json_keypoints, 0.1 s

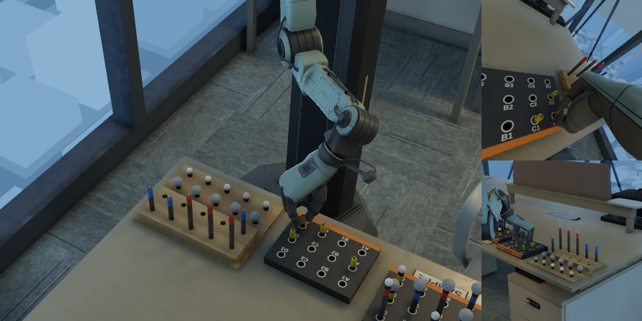R 365 374 52, -4 -1 -100, 92 -38 -4, 1, tips 20 40 148, 22 67 151, 8 54 76, -13 52 67. Camera 1146 1079 1204, -47 -56 -68, -76 64 0
{"arm": {"points": [370.2, 375.5, 172.0, 355.2, 378.2, 52.5, 374.6, 370.2, 51.8], "thumb": [19.7, 40.2, 148.3], "index": [22.4, 66.8, 150.6], "middle": [8.3, 53.7, 75.8], "ring": [-13.4, 51.7, 67.3]}}

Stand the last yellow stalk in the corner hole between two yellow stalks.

{"arm": {"points": [370.2, 375.7, 172.0, 354.2, 378.7, 52.6, 375.7, 369.9, 51.7], "thumb": [19.3, 38.1, 148.5], "index": [22.2, 68.4, 150.6], "middle": [8.3, 52.8, 76.3], "ring": [-13.3, 51.3, 67.5]}}
